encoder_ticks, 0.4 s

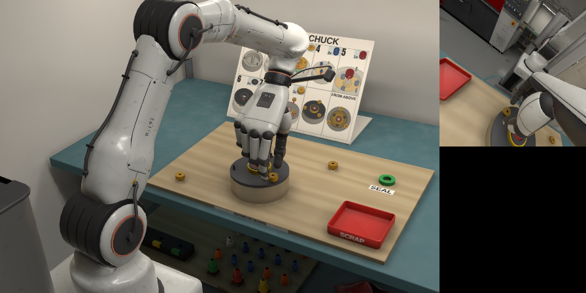R joints 6 30 86 -48 126 131, 521 -85 103, 0 -2 -100, -100 1 0, 22, tips 21 37 176, 21 98 178, 9 62 105, -14 57 94, -30 55 85. Torso joints 481. Base. Camera -450 -595 776, 72 49 -49, 53 -85 -6
2115,2388,3028,1498,3478,3539,22,21,37,176,21,98,178,9,62,105,-14,57,94,-30,55,85,481,0,0,2048

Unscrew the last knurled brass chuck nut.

2229,2387,3032,1770,3413,3918,9,21,43,177,22,89,178,9,62,105,-14,57,93,-31,56,84,481,0,0,2048
